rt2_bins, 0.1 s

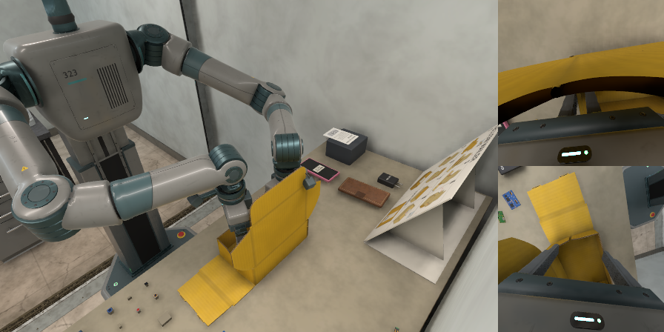R 635 31 82, -4 2 -100, -86 51 4, 109. L 660 210 32, 0 0 -100, -6 -100 0, 17. Base. Camera 1050 -300 715, -58 56 -60, 73 68 -8

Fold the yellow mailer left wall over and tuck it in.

0 128 128 128 128 128 128 37 128 129 128 128 128 128 236 128 128 128
